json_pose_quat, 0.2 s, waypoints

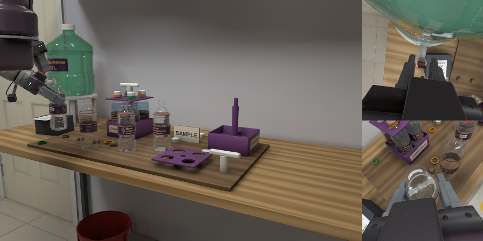R 359 -123 180, 43 -68 -59, -85 -52 -3, 57. L 627 132 282, 35 -12 -93, -30 -95 1, 30. Base. Camera -576 -764 315, 96 20 -20, 20 -98 0
{"right": {"position": [0.359, -0.123, 0.180], "rotation": [0.207, 0.774, -0.445, 0.400], "gripper": 0.057}, "left": {"position": [0.627, 0.132, 0.282], "rotation": [0.034, 0.971, -0.147, 0.188], "gripper": 0.030}, "base": [0.000, 0.000, 0.000]}

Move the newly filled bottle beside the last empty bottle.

{"right": {"position": [0.344, -0.161, 0.131], "rotation": [0.242, 0.747, -0.487, 0.382], "gripper": 0.055}, "left": {"position": [0.627, 0.132, 0.281], "rotation": [0.033, 0.970, -0.144, 0.193]}}
